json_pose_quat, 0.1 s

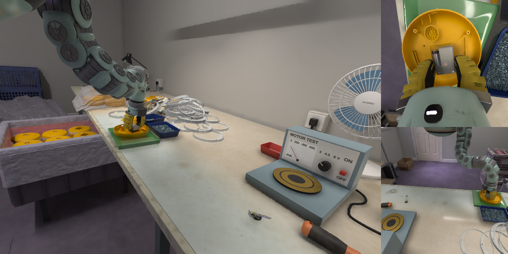R 582 -4 62, 11 18 -98, 87 -50 1, 38. Camera -183 -376 335, 94 13 -31, 16 -98 8
{"arm": {"position": [0.582, -0.004, 0.062], "rotation": [0.050, -0.861, -0.497, -0.093], "gripper": 0.038}}

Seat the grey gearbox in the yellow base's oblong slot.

{"arm": {"position": [0.582, -0.002, 0.058], "gripper": 0.034}}
